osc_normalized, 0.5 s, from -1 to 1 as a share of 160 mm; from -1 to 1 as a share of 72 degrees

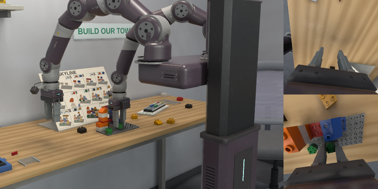R 419 49 819, 0 1 -100, -2 -100 -1, 30. L 483 357 894, 1 0 -100, 100 6 1, 47. Base. Camera -775 1046 1261, 71 -68 -19, -69 -72 -1

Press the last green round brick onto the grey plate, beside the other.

[-0.004, -0.001, -0.039, -0.004, -0.001, -0.059, 0.57, 0.000, 0.000, 0.000, 0.000, 0.000, 0.000, 0.01, 0.000, 0.000, 0.000]
